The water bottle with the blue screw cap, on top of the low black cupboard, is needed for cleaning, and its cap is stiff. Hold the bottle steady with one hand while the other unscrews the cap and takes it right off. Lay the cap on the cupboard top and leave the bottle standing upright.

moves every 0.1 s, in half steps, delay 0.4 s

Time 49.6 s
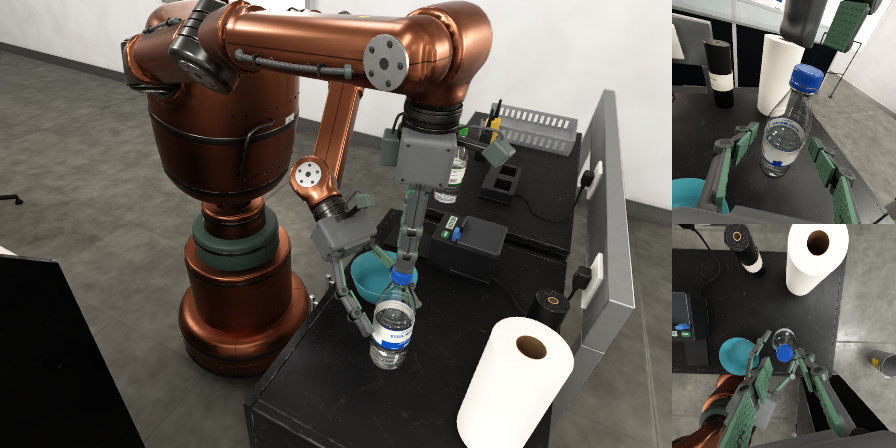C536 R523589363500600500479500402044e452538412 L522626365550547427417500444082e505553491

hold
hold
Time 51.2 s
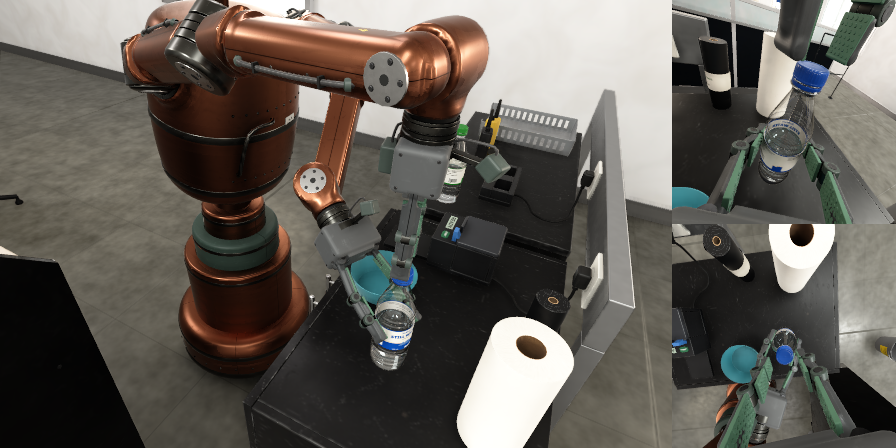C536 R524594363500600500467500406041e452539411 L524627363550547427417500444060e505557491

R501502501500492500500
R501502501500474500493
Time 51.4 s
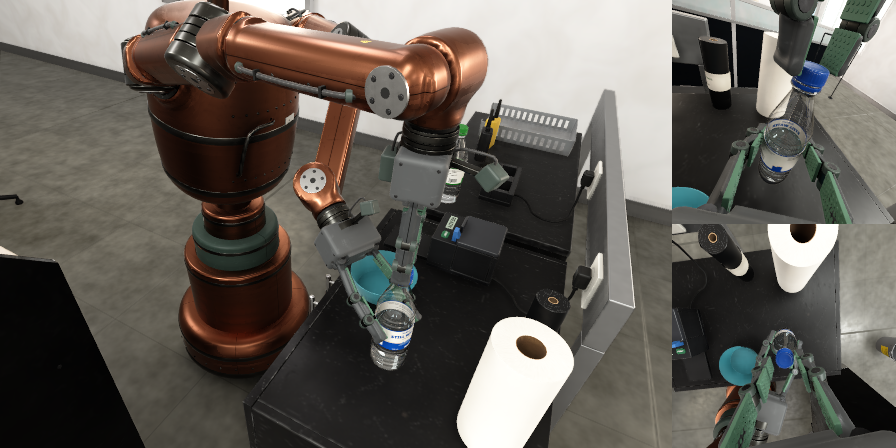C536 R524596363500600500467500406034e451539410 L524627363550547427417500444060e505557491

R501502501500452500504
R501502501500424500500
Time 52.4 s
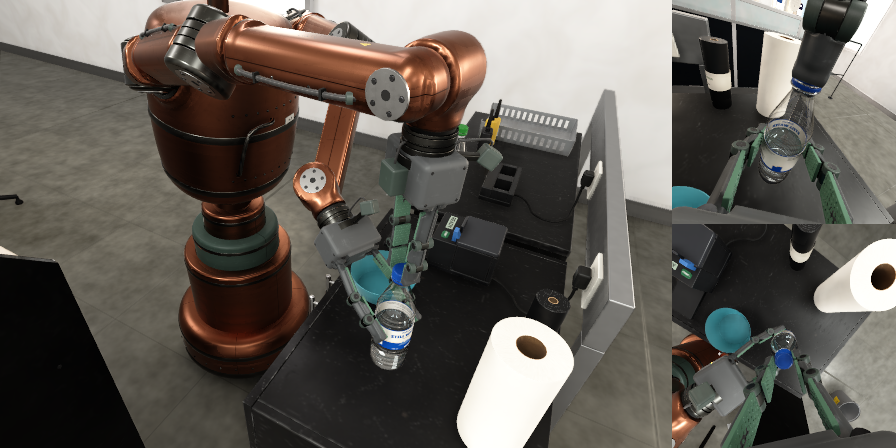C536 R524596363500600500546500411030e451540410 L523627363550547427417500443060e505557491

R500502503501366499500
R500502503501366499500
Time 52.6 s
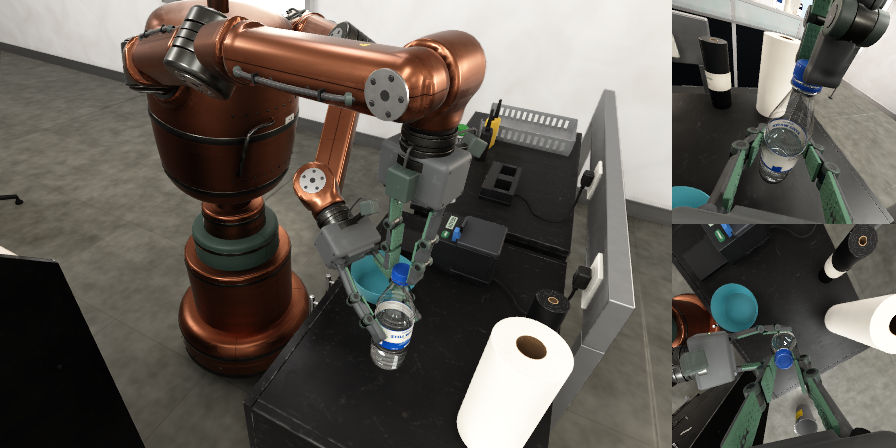C536 R524596363500600500578500438030e451540410 L523627363550547427417500444060e505557491

R500502503501366501500
R500502503501366501500
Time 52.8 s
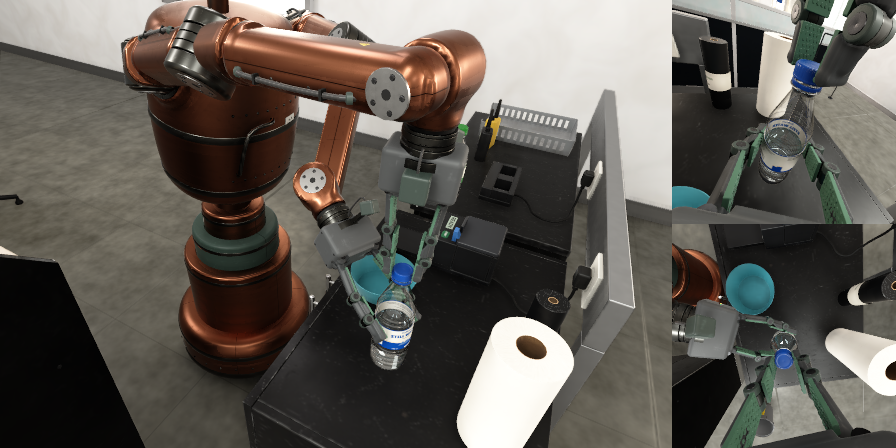C536 R524596363500600499599500485030e451540410 L523627363550547427417499444060e505557491

R500502503501366501500
R500502503500366500500
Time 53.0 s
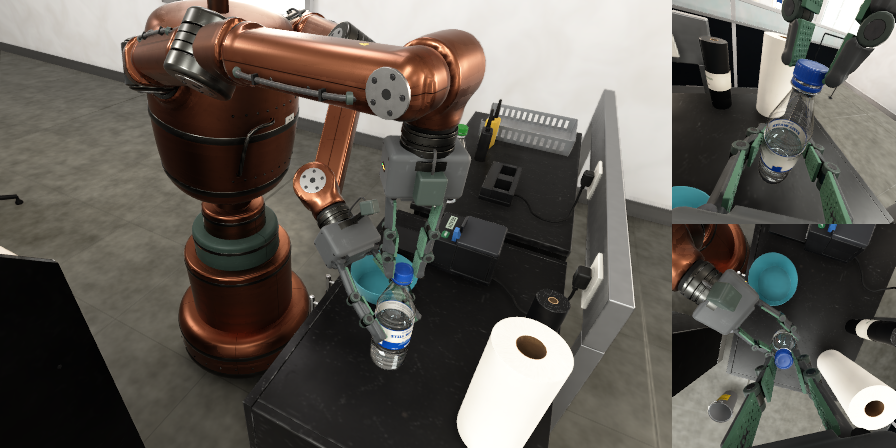C536 R524596363500600499597500526030e450540409 L523627363550547427417500444060e505557491

R500502503500366500500
R500502503501366501500
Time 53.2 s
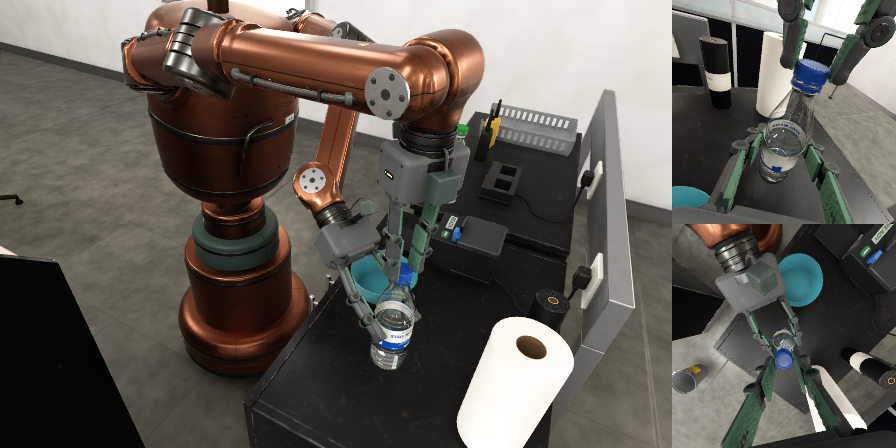C536 R524595363500600499584500554030e450540409 L523627363550547427417500444060e505557491

R499502501501366501500
R499502501501366501500e504498502
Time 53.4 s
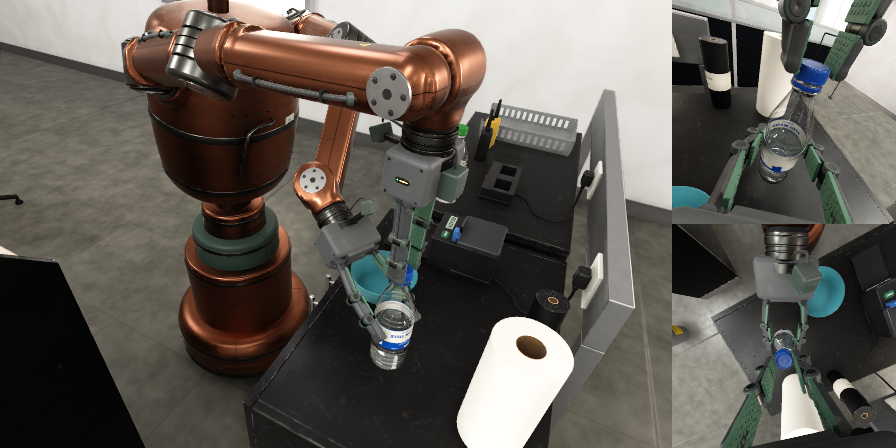C536 R524595363500600499555501584030e451541409 L523627363550547427417500444060e505557491

R499502501500366500500
R499502501500366500500
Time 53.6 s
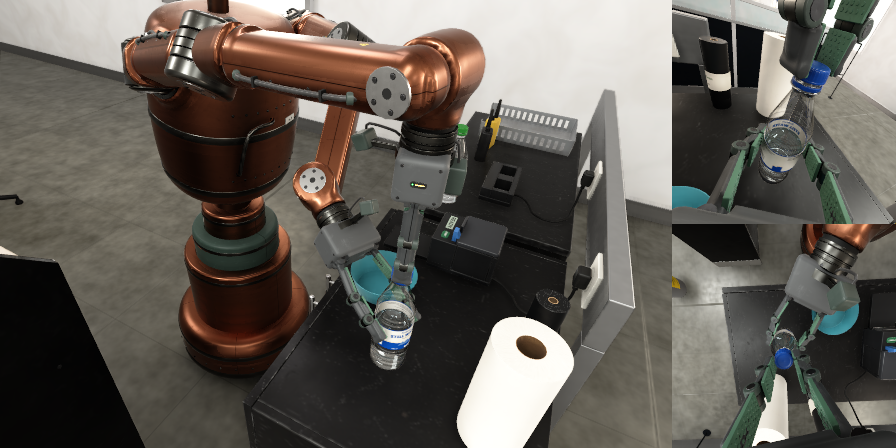C536 R524595363500600499506501600030e451541409 L523627363550547427417500444060e505557491

R501502501500366500500
R501502501500374500500
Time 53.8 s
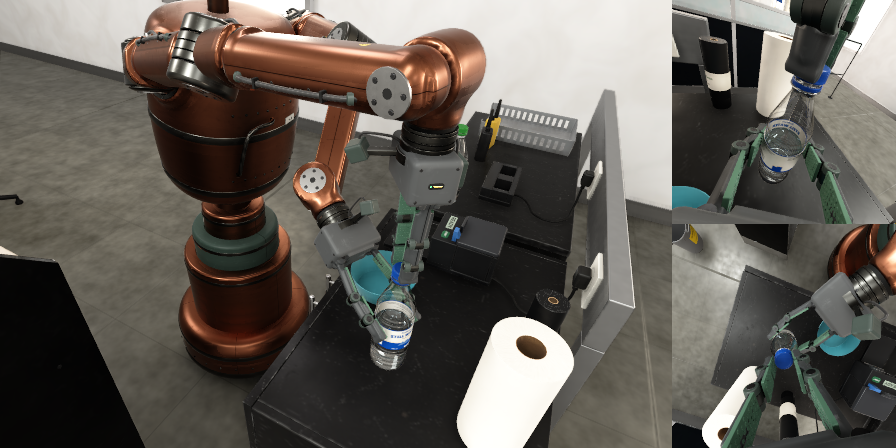C536 R524595363500600500475500597030e451541409 L523627363550547427417500444060e505557491

R501500501500388500500
R500496500500412500500
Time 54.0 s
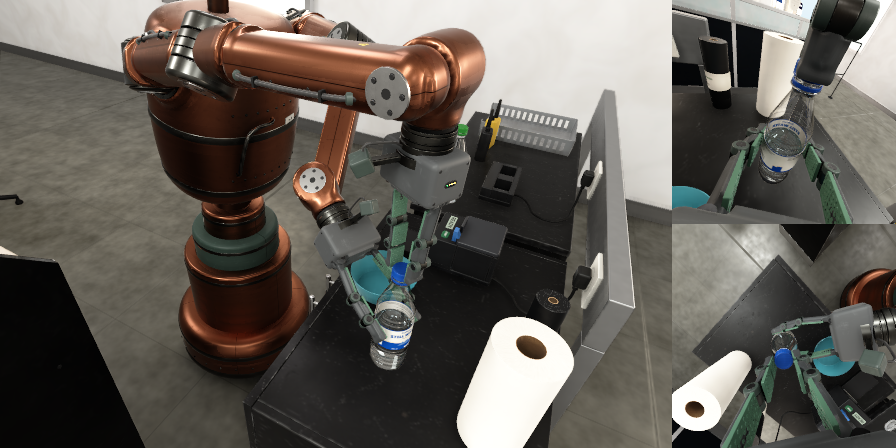C536 R524595363500600500438500579030e451541409 L523627363550547427417500444060e505557491

R500492500500436500500
R499492501500464500500
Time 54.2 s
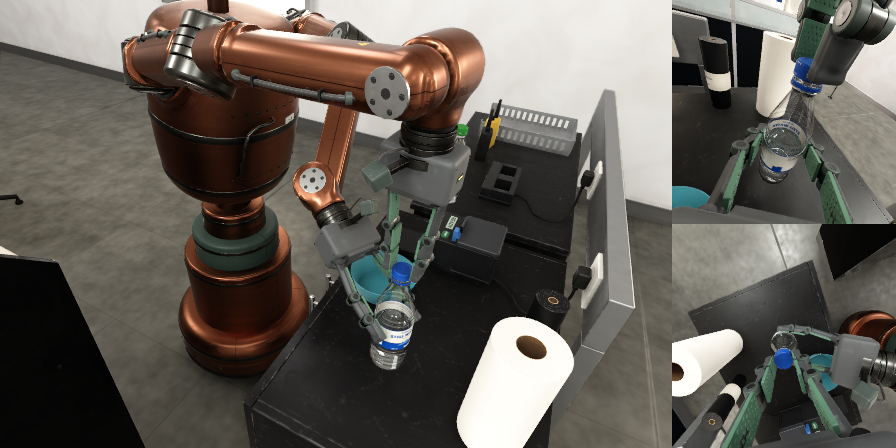C536 R524595363500600500407500538030e451541409 L523627363550547427417500444060e505557491

R500494503
hold
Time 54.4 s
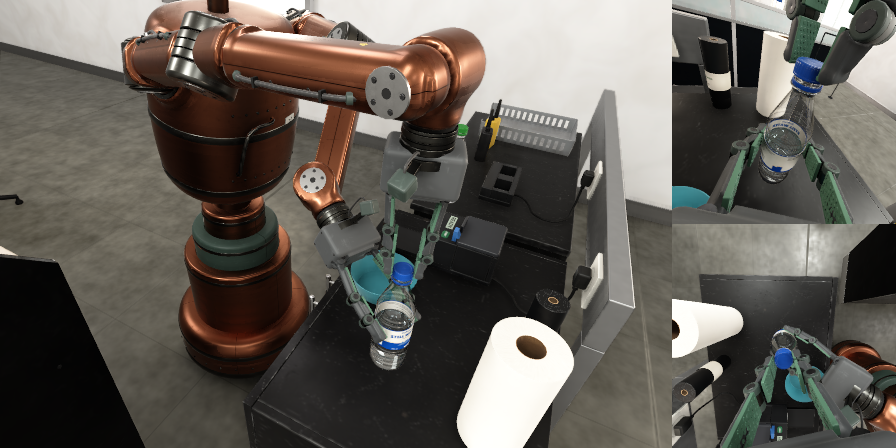C536 R524595363500600500401500512030e451541409 L523627363550547427417500444060e505557491

hold
hold
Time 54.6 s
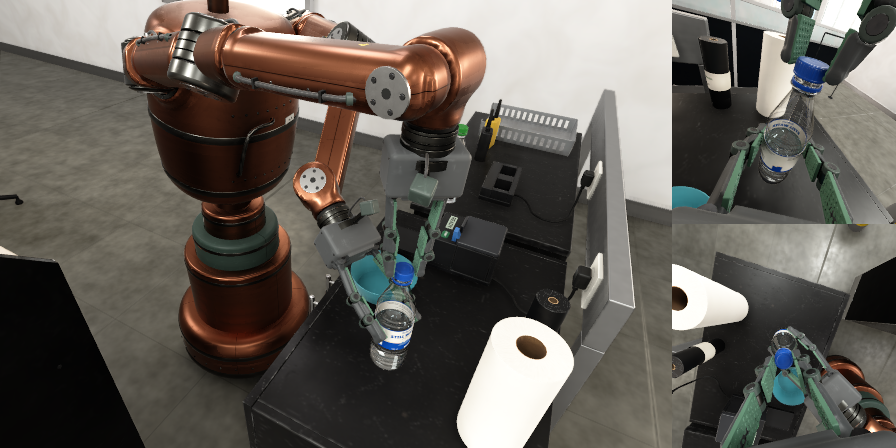C536 R524595363500600500401500489030e451541409 L523627363550547427417500444060e505557491

R499484501
R497468500 L501498501500500500540
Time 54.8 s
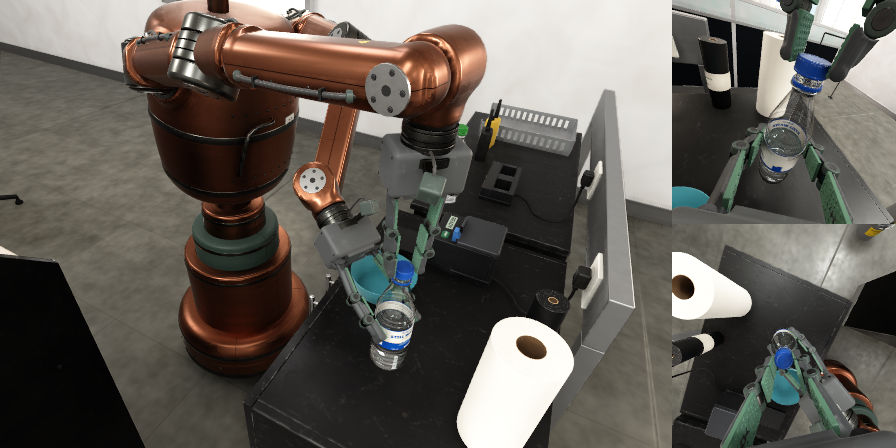C536 R524594363500600500402500483030e451541410 L523627363550547427417500444060e505557491

R486456491 L501498501500500500540
R470460479 L501498501499500499540
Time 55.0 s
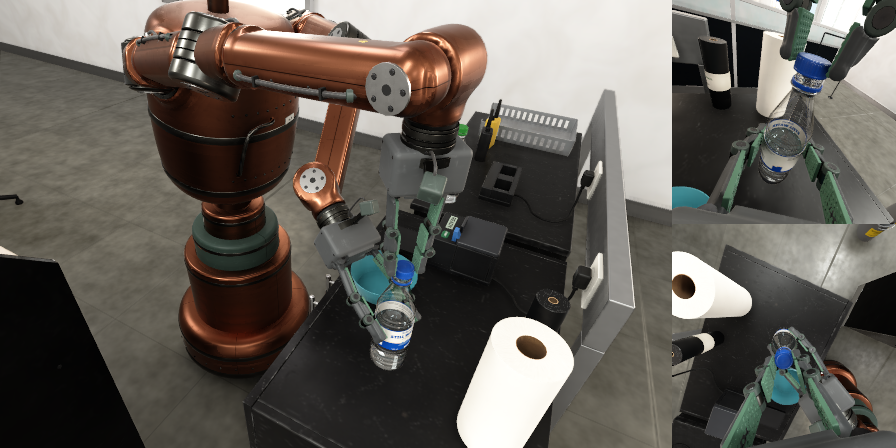C536 R524594363500600500401500483030e451541410 L523627363550547427417500444060e505557491

R445478459 L499500501
R428502447 L497500503
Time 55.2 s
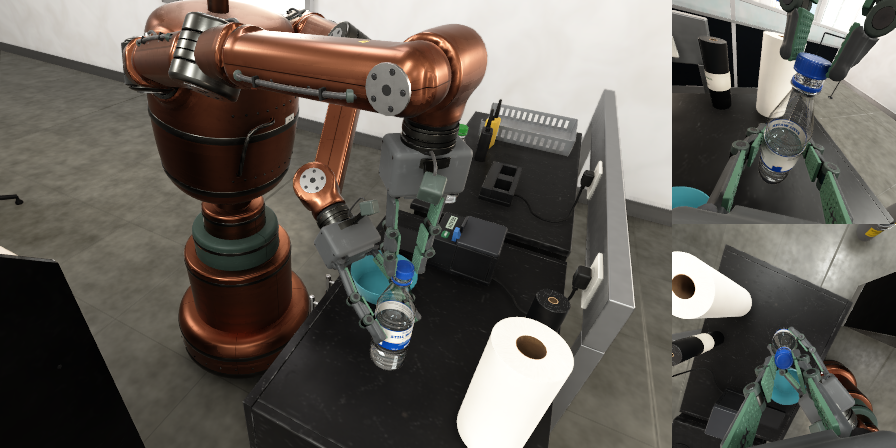C536 R524593363500600500401500483030e452541410 L523627363550547427417500444060e505557491

R423536441 L490494512
R425566444 L482482525
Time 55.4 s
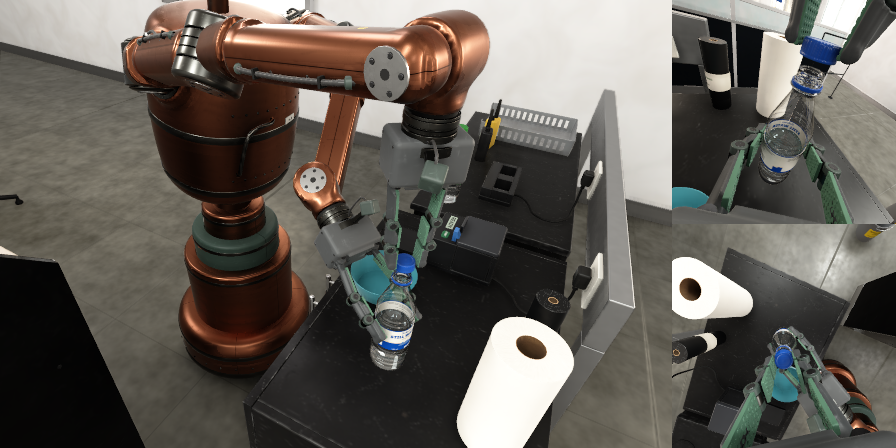C536 R523590363500600500401500483030e452540411 L524627363550547427417500444065e505557491

R439594456 L470470544
R454608466 L460460560e519424523
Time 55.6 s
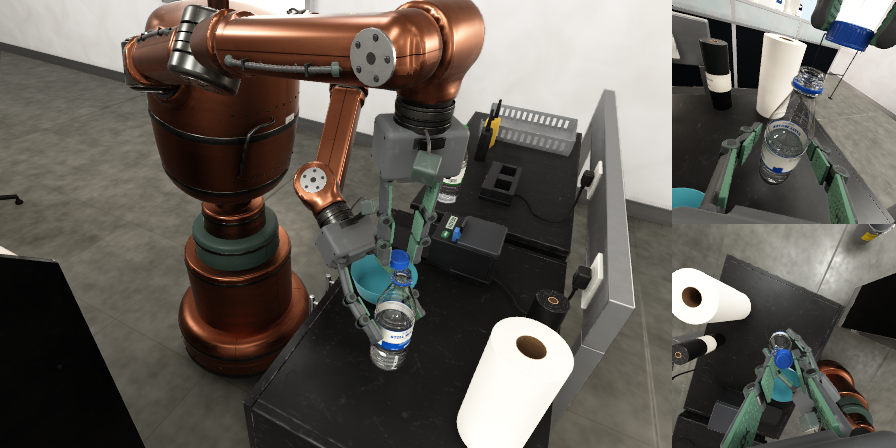C536 R517587358500600500401500483030e447538408 L524627363550547427417500444086e505557491

R470618479 L452450572e515410527
R479620487e471540478 L448442579e510406531
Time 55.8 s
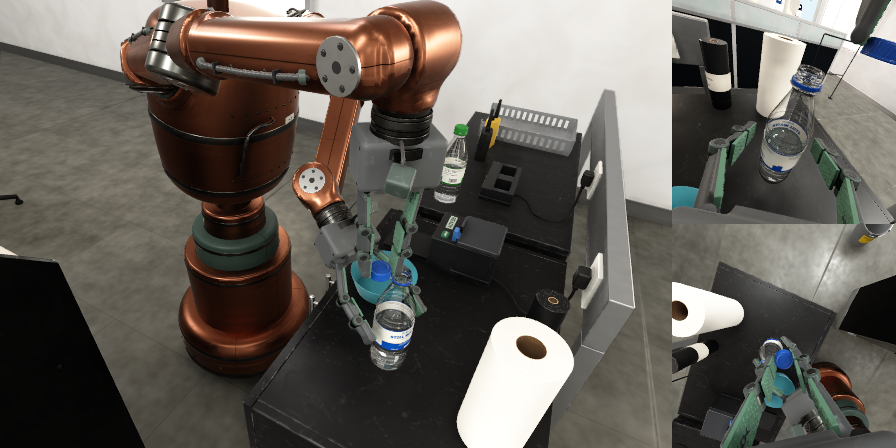C536 R510591352500600500401500483030e440539403 L523626364550547427417500444101e506555492

R488624493e482542484 L445438582e509408536
R493622496 L445434582e503412535
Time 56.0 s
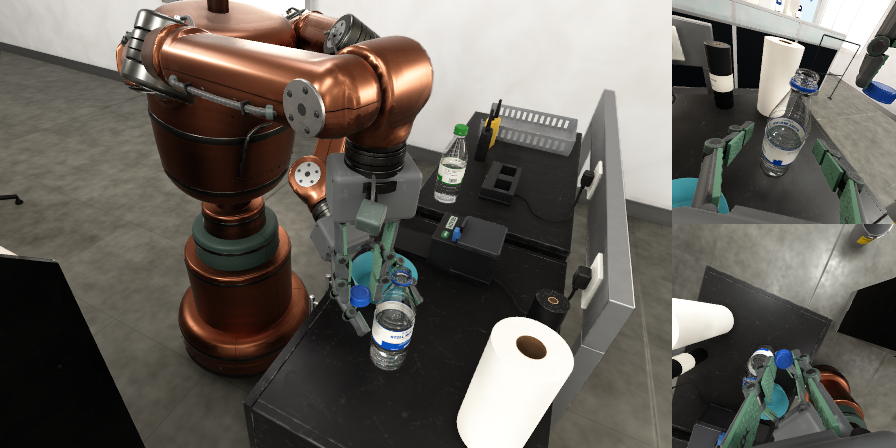C536 R505600348500600500401500483030e434542399 L520623369550546427417500444100e508548494

R496612498 L445434582e500414538
R497596500 L448434576e495418538
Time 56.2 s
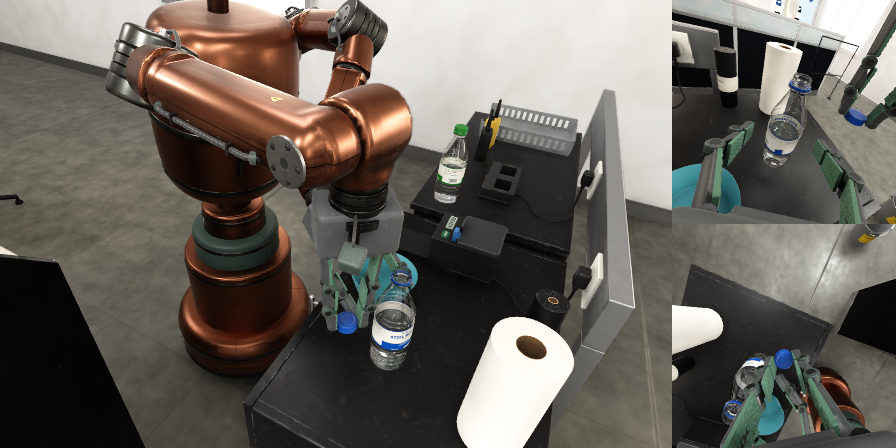C536 R503608347500600500401500483030e433544398 L517620373550546427417500444100e509544495

R500572500 L457442565e489430532
R501550501 L467454550
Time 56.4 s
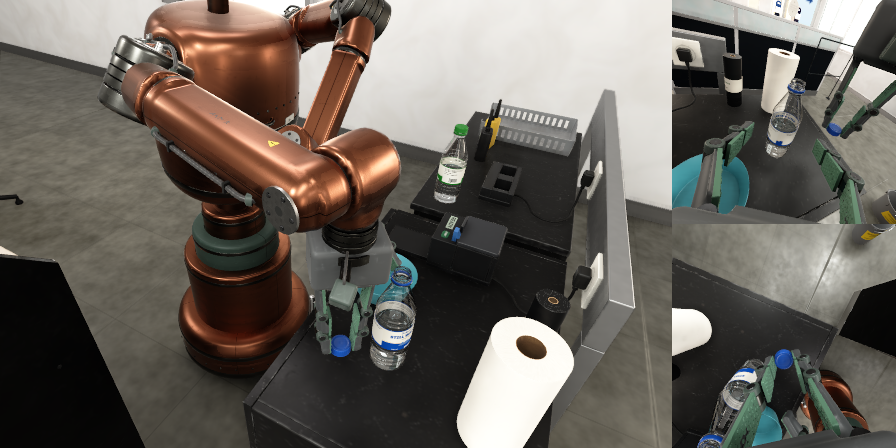C536 R501619346500600500401500483030e431548397 L512615381550546426417500444100e510536498

R501526501 L481474529
L493488512
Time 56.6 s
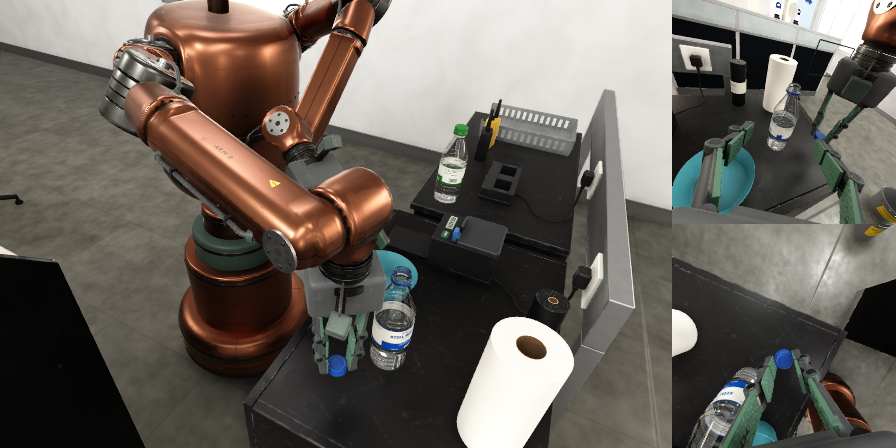C536 R501630346500600501401500483030e431553396 L507609388549546426417500444100e510528501

hold
hold
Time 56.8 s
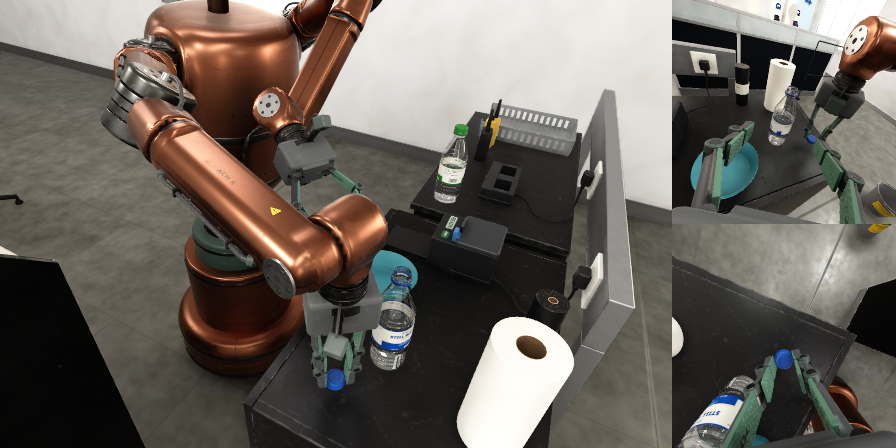C536 R501638345500600500401500483030e431556395 L502603394549546426417500444100e510521505

hold
R500500500
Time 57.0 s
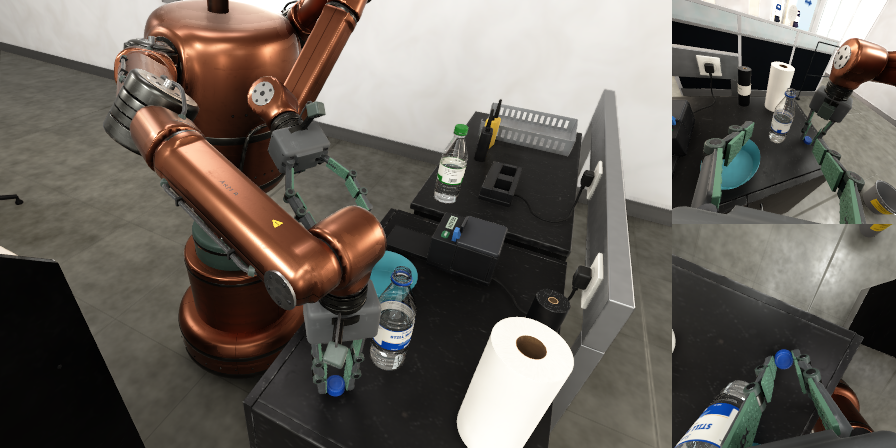C536 R501641346500600500401500483030e431558395 L500600398550546427417500444100e509518506

R500504500
R500508500
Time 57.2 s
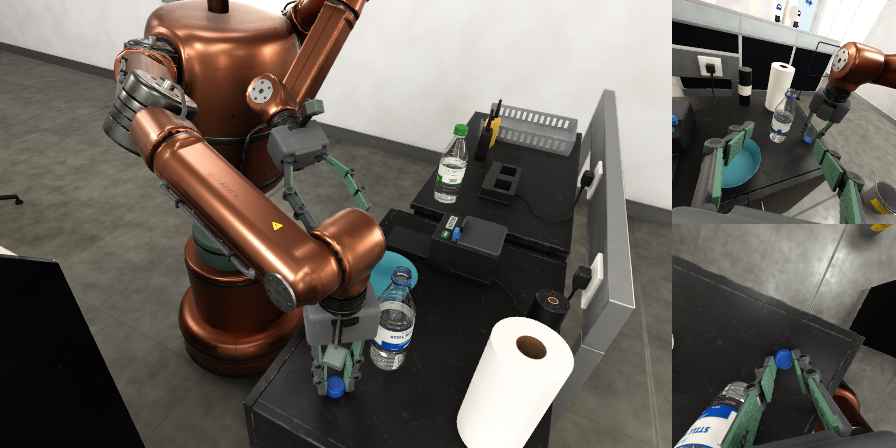C536 R501642345500600500401500483030e431558395 L500600398550547427417500444100e509518507

R500510503
R499510501
R499510501
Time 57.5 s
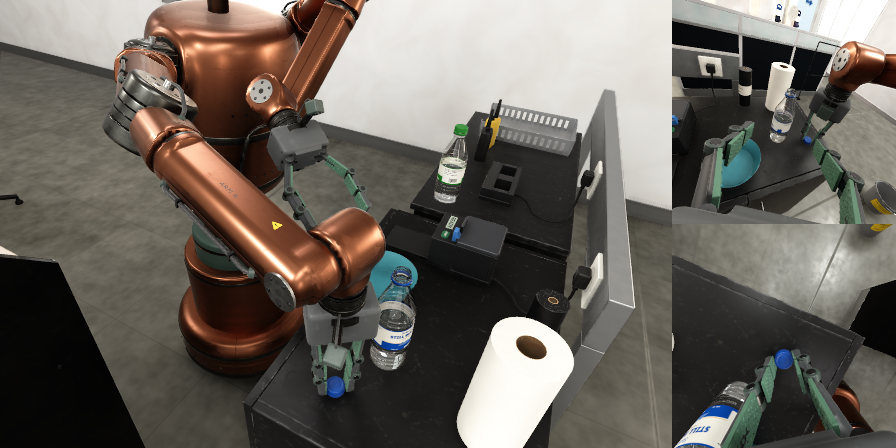C536 R501642345500600500401500483030e431558395 L500600398550547427417500444100e509518506

R500510500
R500512500
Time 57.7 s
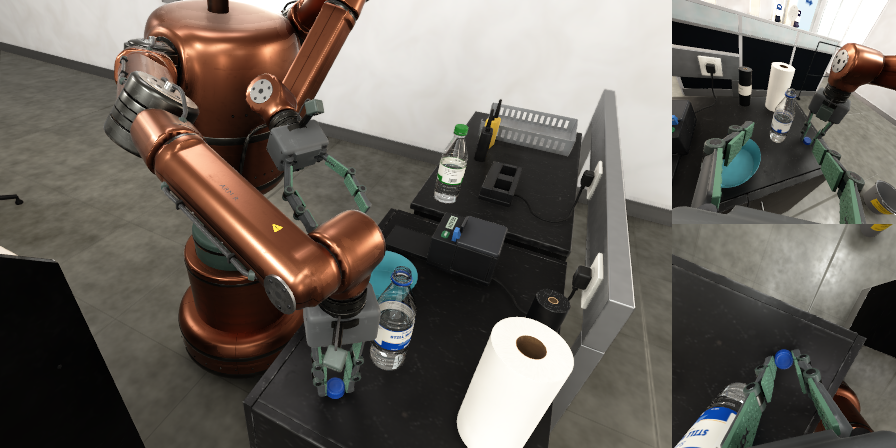C536 R501643345500600500401500483030e431559395 L500600398550547427417500444100e509518506

R500500500
hold
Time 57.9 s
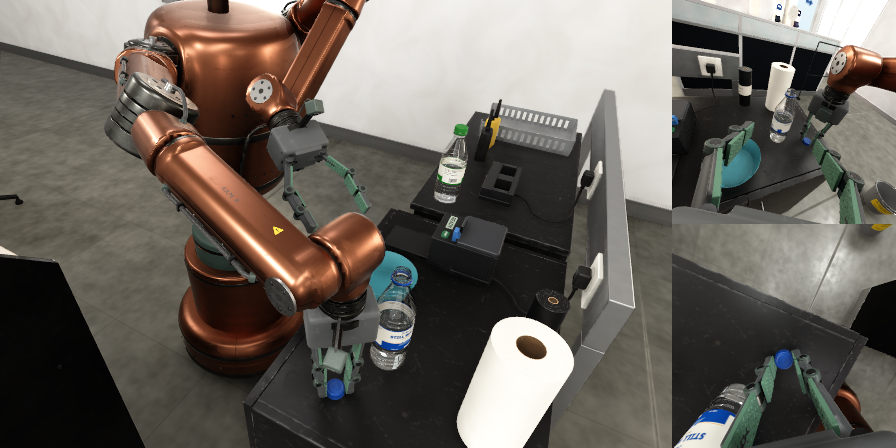C536 R501643346500600500401500483030e431559395 L500600398550547427417500444100e509518506

hold
hold
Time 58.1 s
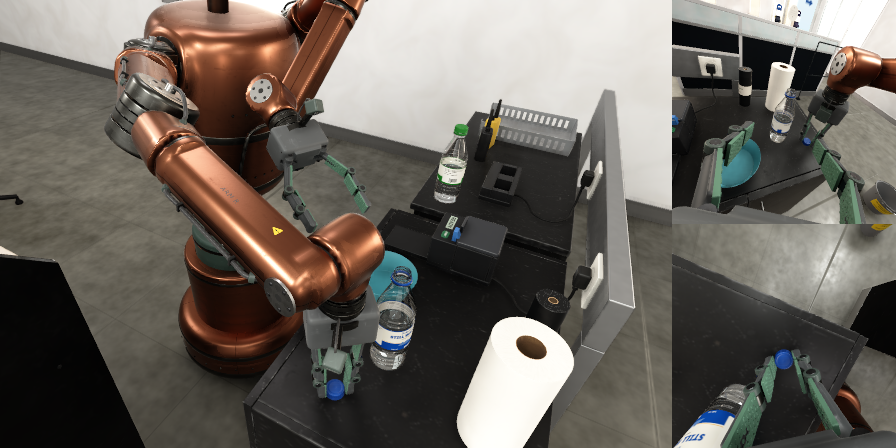C536 R501644345500600500401500483030e431559395 L500599398550546427417500444100e509518506

hold
hold
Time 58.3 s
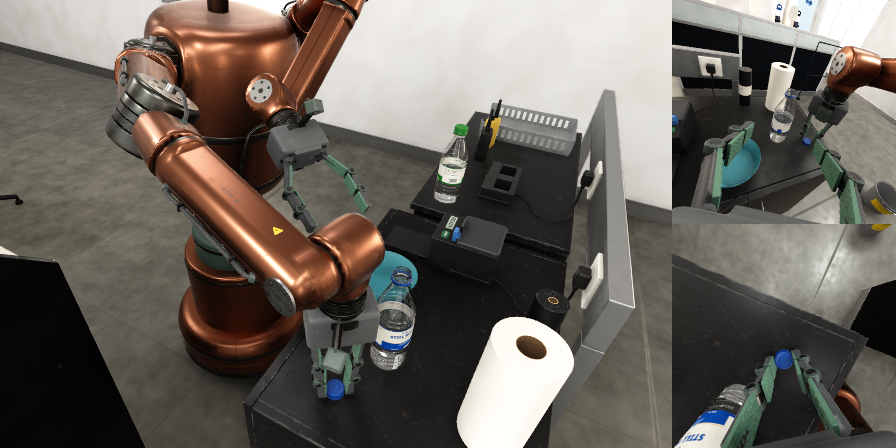C536 R501644345500600500401500483030e432560395 L500600398550547427417500444100e509518506

R499500501500500500513
hold
hold
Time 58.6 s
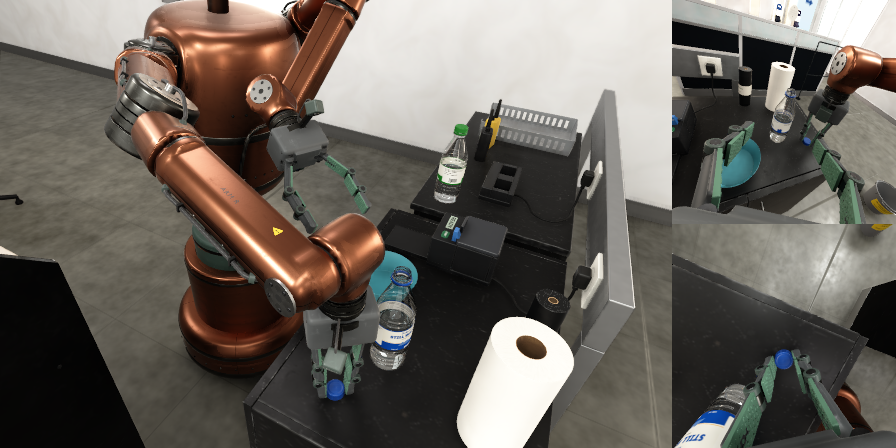C536 R501644345500600500401500483030e431559395 L500600398550547427417500444100e509518506

R501498501
hold
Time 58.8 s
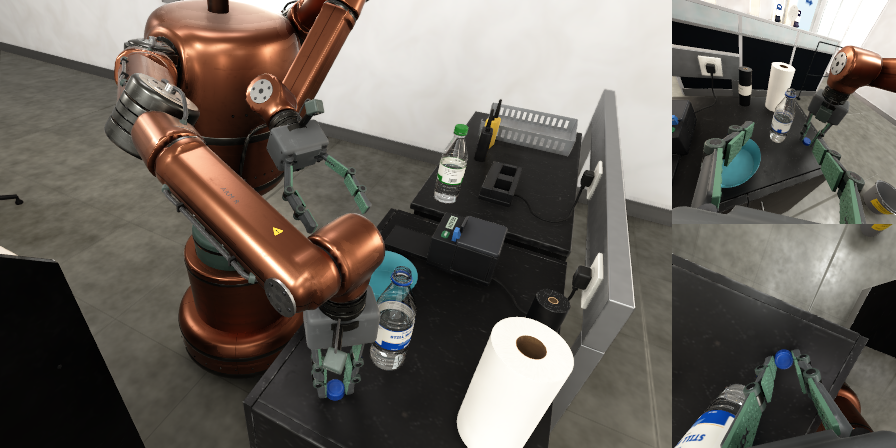C536 R501644345500600500401500483031e431559395 L500600398550547427417500444100e509518506

hold
R500488500500500500509
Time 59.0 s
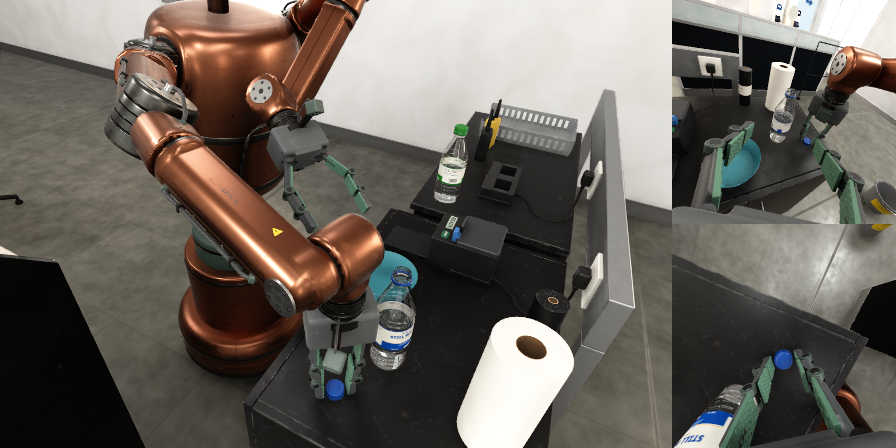C536 R501644345500600500401500483041e431559395 L500600398550547427417500444100e509518506

R500472500
R500444500500500500519
R500418503
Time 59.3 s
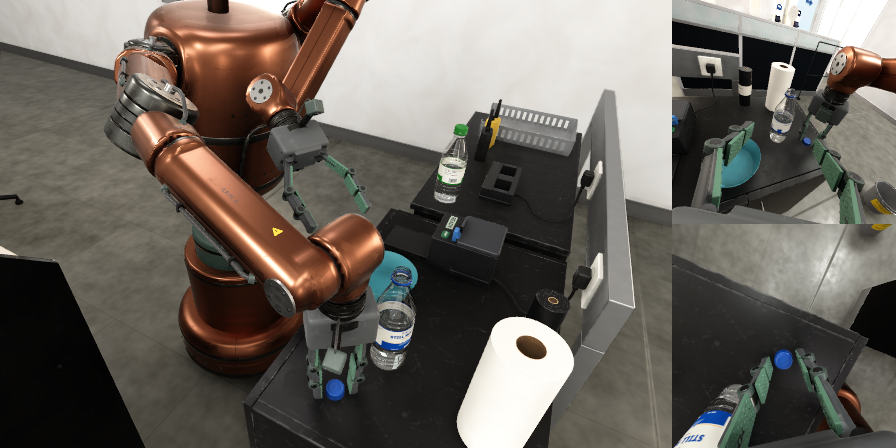C536 R501644345500600500401500483043e431559395 L500600398550547427417500444100e509518506

R501396501500500500514
R500388503
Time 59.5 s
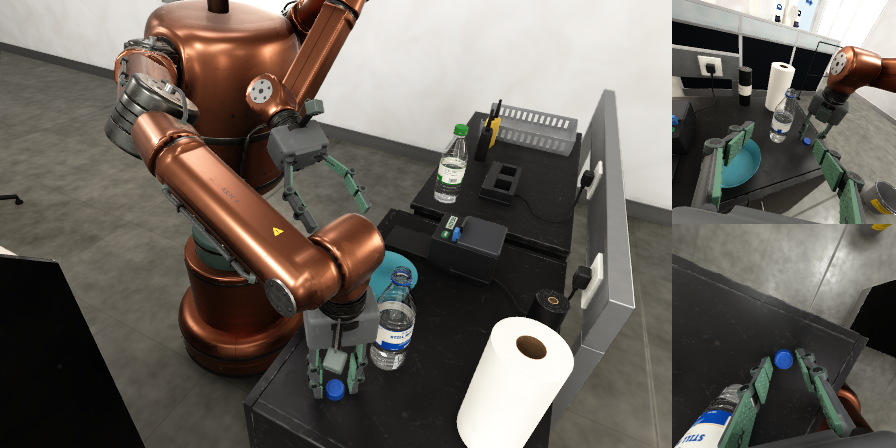C536 R501643345500600500401500483046e431559395 L500600398550547427417500444100e509518506

R500396500
R499416501
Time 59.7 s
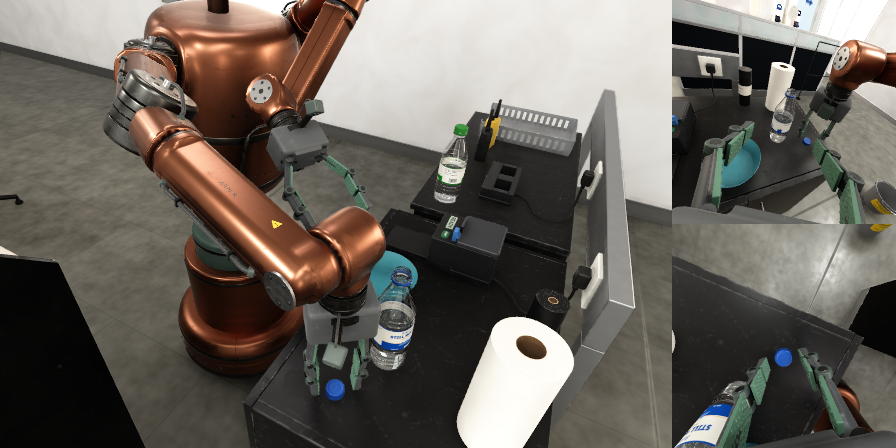C536 R501639345500600500401500483057e431557395 L500600398550547427417500444100e509518506

R499446501
R499472501
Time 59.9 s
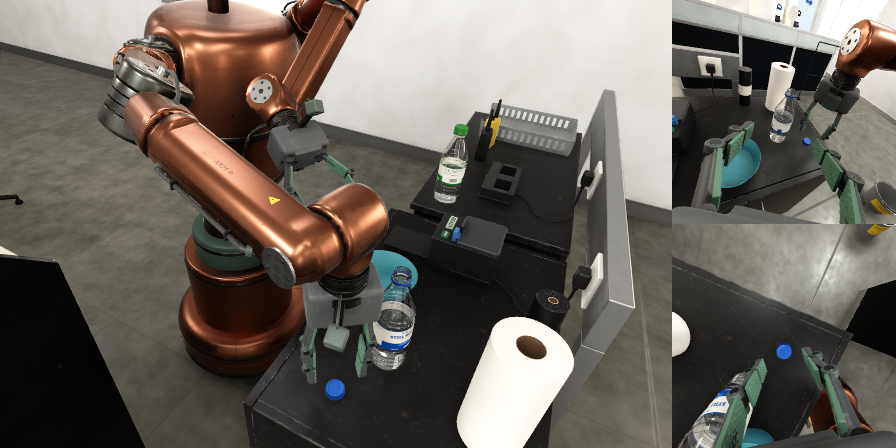C536 R501631345500600500401500483066e430553395 L500600398550547427417500444100e509518506

hold
hold
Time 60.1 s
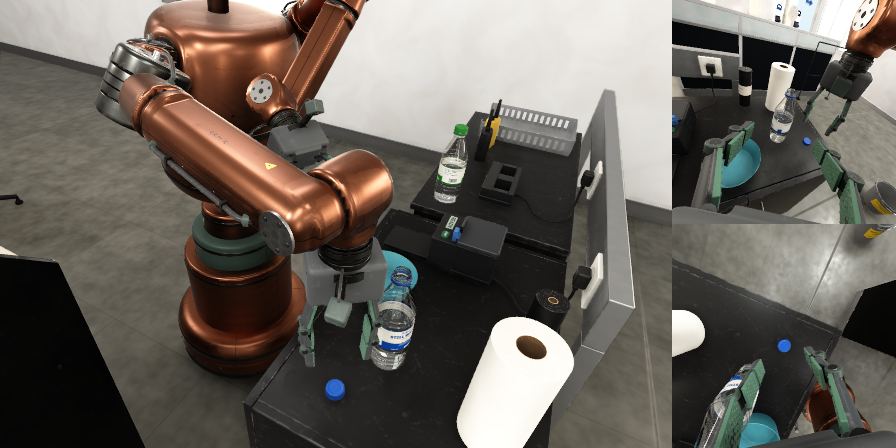C536 R501620345500600500401500483071e430548396 L500599398550547427417500444100e509518506

hold
hold
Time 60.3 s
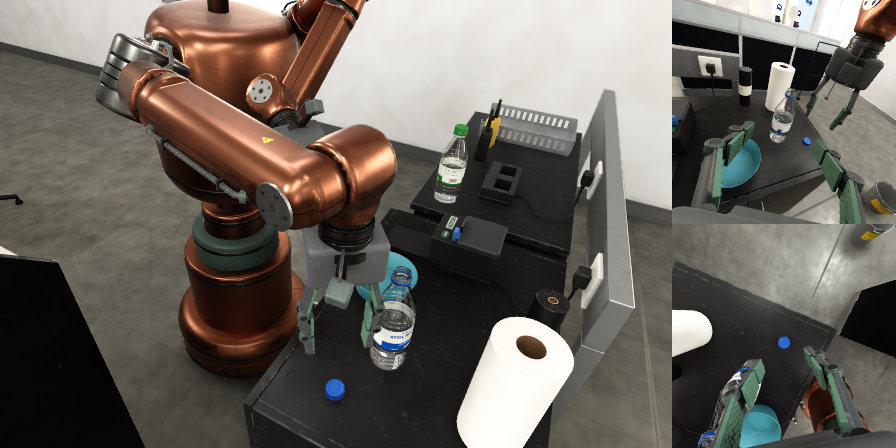C536 R501614345500600500401500483071e430546397 L500600398550547427417500444100e509518506

hold
hold
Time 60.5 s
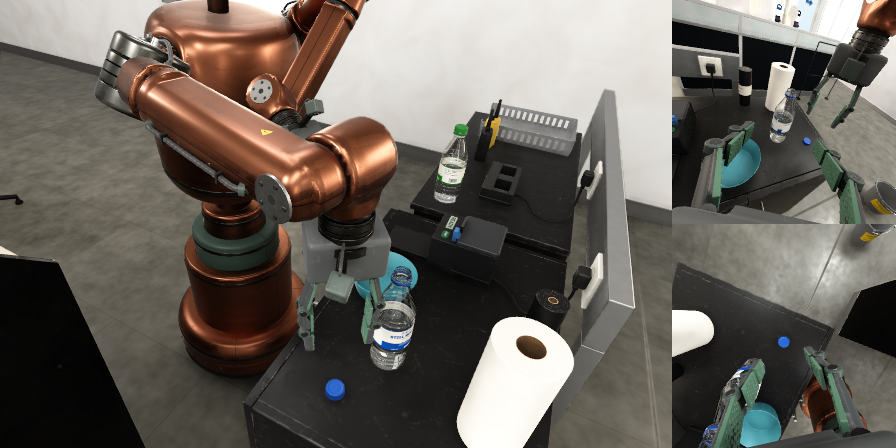C536 R501613345500600500401500483071e430546397 L500600398550547427417500444100e509518506

hold
hold
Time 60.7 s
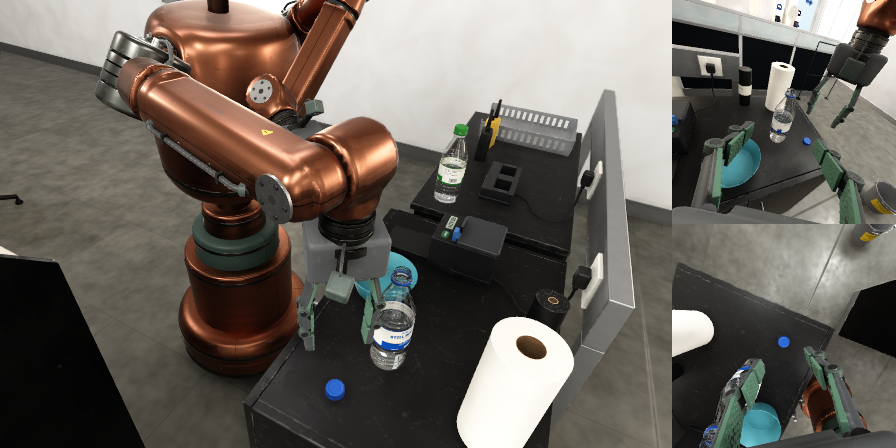C536 R501613345500600500401500483071e431546397 L500600398550547427417500444100e509518506

hold
hold
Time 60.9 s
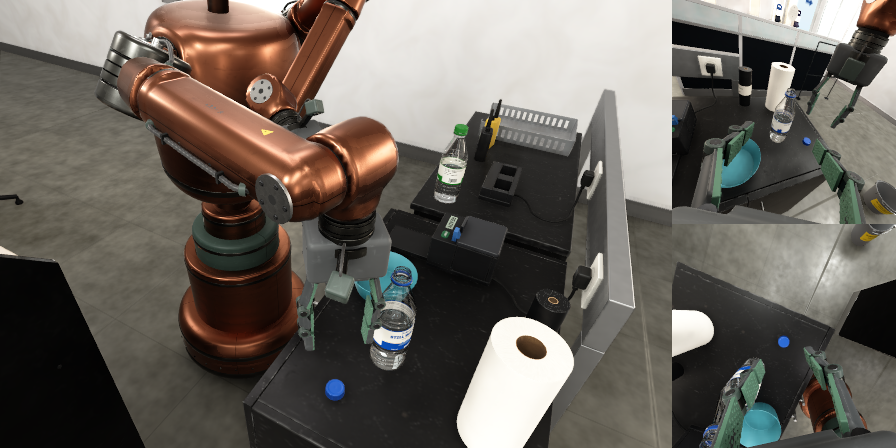C536 R501613345500600500401500483071e431546397 L500600398550547427417500444100e509518506

hold
hold
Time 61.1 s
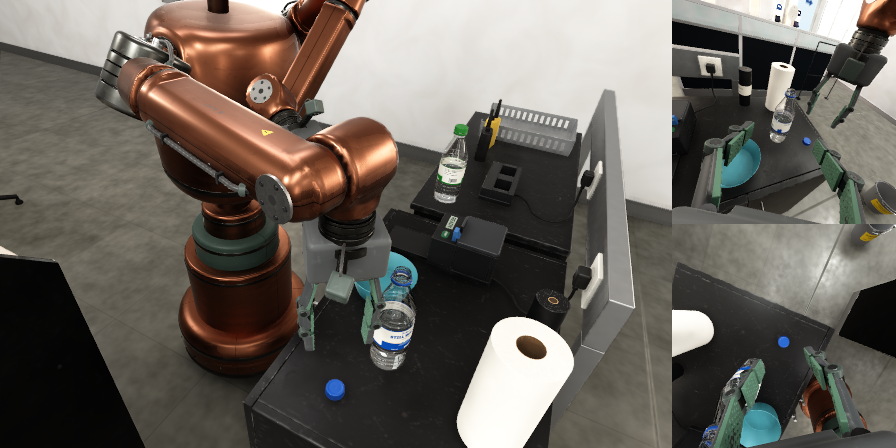C536 R501613345500600500401500483071e431546397 L500600398550547427417500444100e509518506

done
